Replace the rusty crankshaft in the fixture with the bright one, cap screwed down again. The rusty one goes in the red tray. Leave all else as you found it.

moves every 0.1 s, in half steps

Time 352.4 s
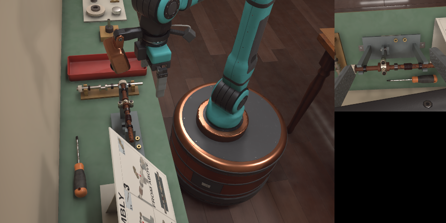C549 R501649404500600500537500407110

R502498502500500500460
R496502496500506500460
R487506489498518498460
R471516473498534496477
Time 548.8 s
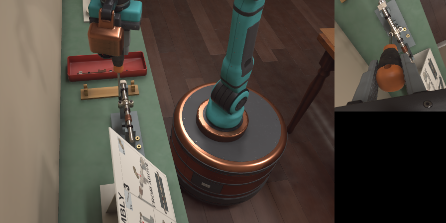C549 R479629406500600500600500493031

R502510502
hold
hold
hold
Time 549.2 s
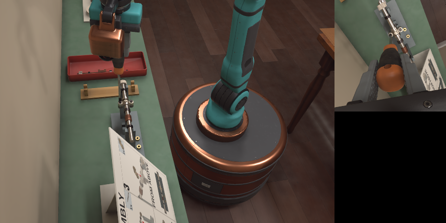C549 R480630406500600500600500494031

R502500502500542500500
R504500502500586500500
R506500502500622500500
R506500500500632500500
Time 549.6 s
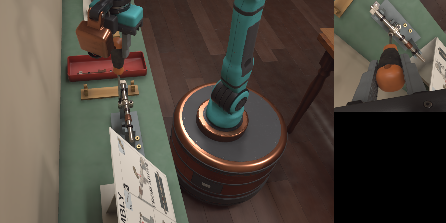C549 R480630405500600500590500457031

R504500500500634500500
R504500498500634500500
R502500498500634500500
R502500498500634500500
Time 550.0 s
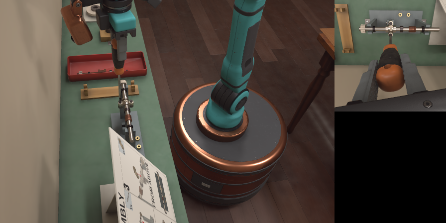C549 R480630405500600500534499406031

R500500498500634500500
R500500498500634500500
R500500498502634500500
R500500498502628500500
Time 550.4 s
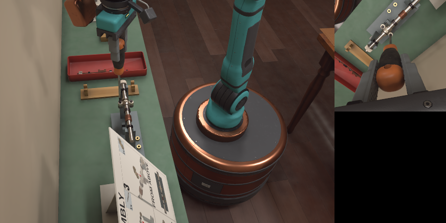C549 R480630404500600499467499406031

R498500500500600500500
R500498502500564500500
R500494502500530500500
R500490502500504500500
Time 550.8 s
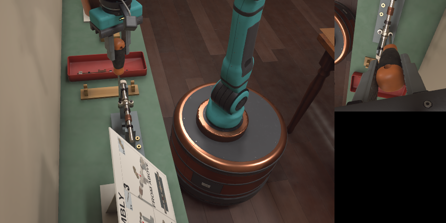C549 R480630404500600499422500437031

R502488504500458500500
R504490506500412502500
R504494506500378502500
R504496506500366502500
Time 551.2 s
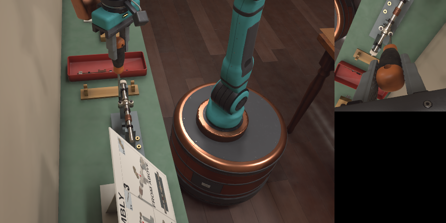C549 R480629404500600500443500418031

R502496506500364500500
R502496508500362500500
R502496508500362500500
R500498508498362500500
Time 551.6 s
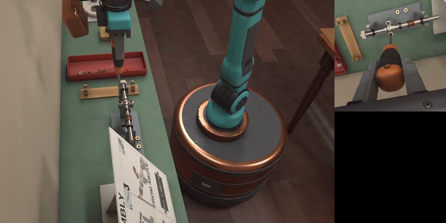C549 R480629405500600500520500402031

R500498506498364500500
R498498506498364500500
R498496506500362500500
R498496504500362500500
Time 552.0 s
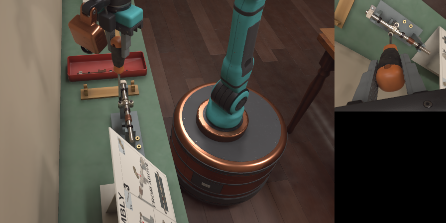C549 R480629405500600500585500447031

R498496504500362500500
R496498502500362500500
R496498502500362500500
R498498502500386500500
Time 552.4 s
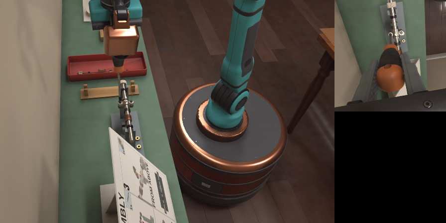C549 R479629406500600500594500535031

R500500502500422500500
R502502502500460500500
R502506502500482500500
R500506502
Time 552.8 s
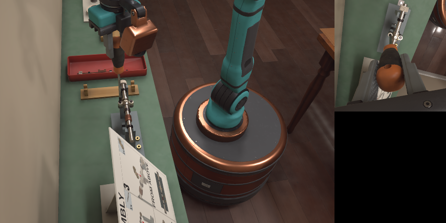C549 R479630405500600500575500566031

hold
hold
hold
R502500502
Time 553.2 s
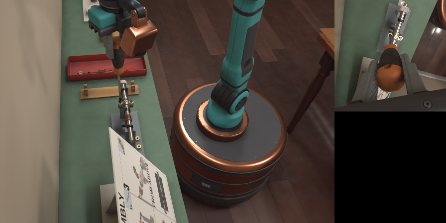C549 R479630405500600500575500567031

hold
R502500502500528500500
R502500502500572500500
R504500502500614500500
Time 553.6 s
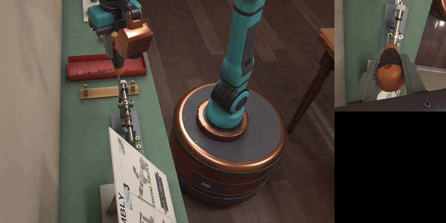C549 R479630405500600500583500556031

R504500504500634500500
R506500504500638500500
R506500502500640500500
R506500500500640502500
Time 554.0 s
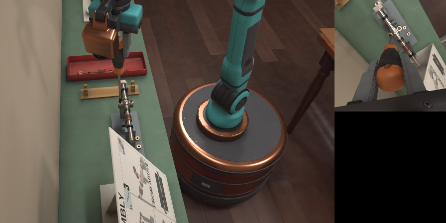C549 R480630405501600500595499470031

R506500500502640502500
R504500500500640500500
R502500500500640500500
R502500498500640500500
